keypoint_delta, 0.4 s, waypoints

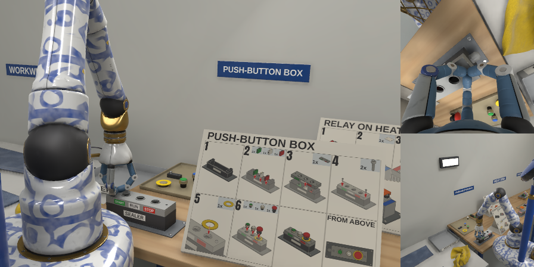R -227 405 960, -1 100 -1, 7 1 100, 4, tips 0 -10 132, 9 4 132, -9 5 132. Base. Camera 468, 1 23 97, 100 -3 0

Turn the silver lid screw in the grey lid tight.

R500501500486501513514500488t500506496i493496495m507495494 B500500500
